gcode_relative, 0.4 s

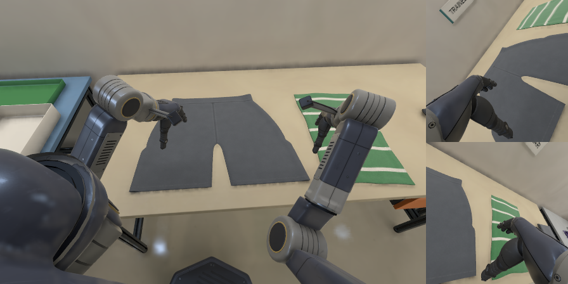R 585 -109 972, 0 0 -100, 100 0 0, 96, tips 15 -12 123, 21 106 124, 4 106 125, -13 107 122, -28 104 102. L 408 299 987, 0 0 -100, -100 0 0, 96, tips 15 12 123, 21 -106 124, 4 -106 125, -13 -107 122, -28 -104 102. Base. Head 24 52. Camera 95 30 1437, 56 25 -79, 41 -91 0

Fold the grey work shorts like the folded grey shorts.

T1 G91 G1 X3.3 Y1.3 Z-1.8 A-0.1 B0.1 C0.0 S96.0
T2 G91 G1 X3.0 Y1.6 Z-1.7 A-0.1 B0.1 C0.0 S96.0
M100 (base) 84.1 31.1 -0.1
